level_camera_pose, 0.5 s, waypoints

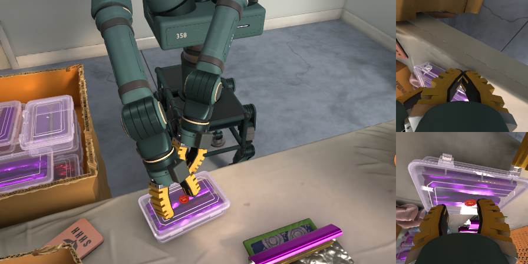R -41 570 415, 31 91 -28, 67 0 75, 52. L -32 594 533, -22 88 -41, 80 40 44, 0. Camera 630, 0 67 74, 100 0 0
R490642354531591472567500575052 L492648383478588459580540544000

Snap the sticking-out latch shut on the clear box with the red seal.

R490644354531591473566500575049 L493651380478588459580540544000
